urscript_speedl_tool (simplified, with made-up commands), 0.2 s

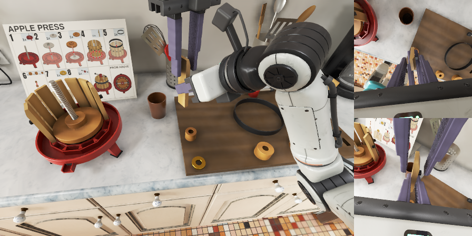R 17 254 351, -47 62 63, 80 0 60, 11. L 17 195 350, 0 100 0, 80 0 60, 36. Base. Head 1 46. Camera 455, 0 72 69, 100 0 0

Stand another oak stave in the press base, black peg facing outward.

right: speedl(in_tool([0.004, -0.002, -0.002, 0.00, 0.00, 0.00]), a=5)
right: rq_move(255)
left: speedl(in_tool([0.000, 0.000, 0.000, 0.00, 0.00, 0.00]), a=5)
left: rq_move(255)
set_base([0.000, 0.000, 0.00])
set_head([0.00, 0.00])
